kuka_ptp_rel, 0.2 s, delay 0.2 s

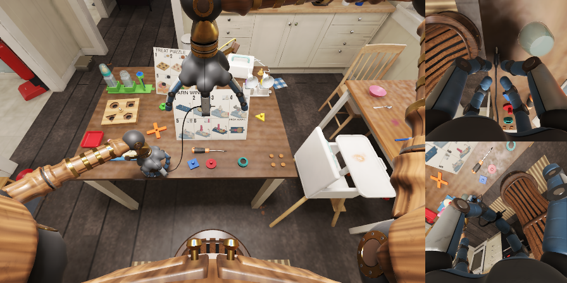R joints 27 109 -86 120 108 -84 -87, 499 21 521, 0 0 -100, -100 -1 0, 6, tips 0 -13 163, 116 0 177, 0 12 163, -115 0 177. L joints 75 59 -119 113 -124 73 92, 496 266 55, -1 -16 -99, 72 69 -12, 32, tips 0 26 179, 25 0 179, 0 -26 179, -26 0 179. Torso joints 587. Base. Head 0 57. Camera 106 3 938, 54 0 -84, 0 -100 0

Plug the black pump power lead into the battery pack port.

R: PTP_REL {A1 -0.07, A2 0.03, A3 -0.01, A4 0.00, A5 0.01, A6 0.00, A7 0.07}
R: GRIP(0.0)
L: PTP_REL {A1 -0.52, A2 -0.82, A3 -0.83, A4 -1.07, A5 -1.20, A6 -0.82, A7 -0.04}
L: GRIP(32.4)
